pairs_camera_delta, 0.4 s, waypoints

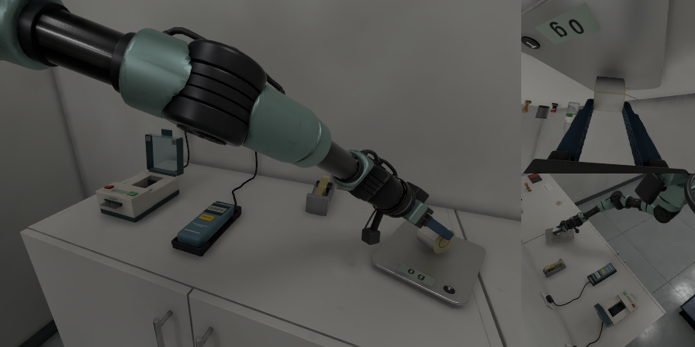R 357 109 593, 77 42 48, -33 -38 87, 44. Camera 412, 0 -92 -39

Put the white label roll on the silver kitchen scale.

position x=+0 y=+8 z=+4 rotation rx=+0.0 ry=+0.1 rz=-0.1 grip=-10
